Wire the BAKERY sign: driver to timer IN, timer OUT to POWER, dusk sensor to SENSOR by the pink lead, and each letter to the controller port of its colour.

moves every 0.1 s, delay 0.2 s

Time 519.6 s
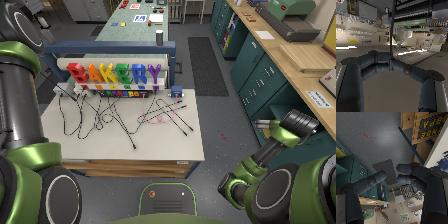C555 R625649331488586549402481510018t500482630i512517630m488517630e573657260 L365462348434521572426500432002t500509625i512490630m488490630e412536325 E500555

hold
hold
hold
hold
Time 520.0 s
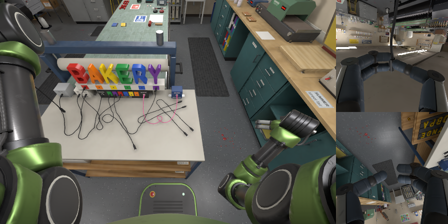C555 R625649331488586549402481510018t500482630i512517630m488517630e573657260 L365462348434521572426500432002t500509625i512490630m488490630e412536325 E500555

hold
hold
hold
hold
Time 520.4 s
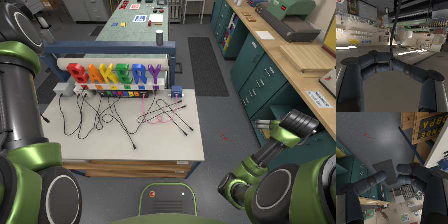C555 R625649331488586549402481510018t500482630i512517630m488517630e573657260 L365462348434521572426500432002t500509625i512490630m488490630e412536325 E500555

hold
hold
hold
hold
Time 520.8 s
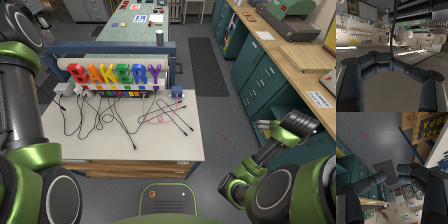C555 R625649331488586549402481510018t500482630i512517630m488517630e573657260 L365462348434521572426500432002t500509625i512490630m488490630e412536325 E500555

hold
hold
hold
hold
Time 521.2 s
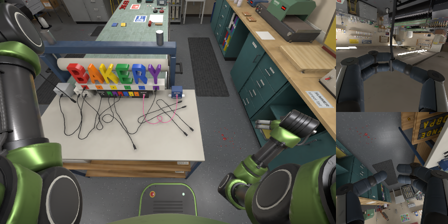C555 R625649331488586549402481510018t500482630i512517630m488517630e573657260 L365462348434521572426500432002t500509625i512490630m488490630e412536325 E500555

hold
hold
hold
hold
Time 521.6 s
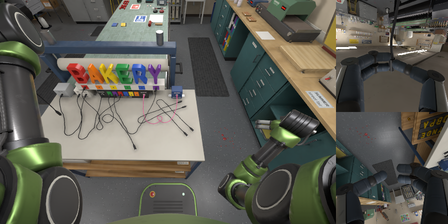C555 R625649331488586549402481510018t500482630i512517630m488517630e573657260 L365462348434521572426500432002t500509625i512490630m488490630e412536325 E500555

hold
hold
hold
hold
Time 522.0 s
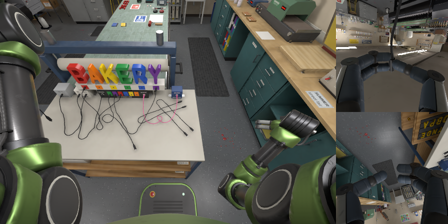C555 R625649331488586549402481510018t500482630i512517630m488517630e573657260 L365462348434521572426500432002t500509625i512490630m488490630e412536325 E500555

hold
hold
hold
hold
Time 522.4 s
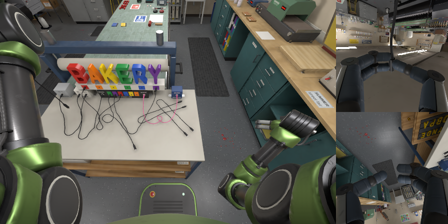C555 R625649331488586549402481510018t500482630i512517630m488517630e573657260 L365462348434521572426500432002t500509625i512490630m488490630e412536325 E500555

hold
hold
hold
hold
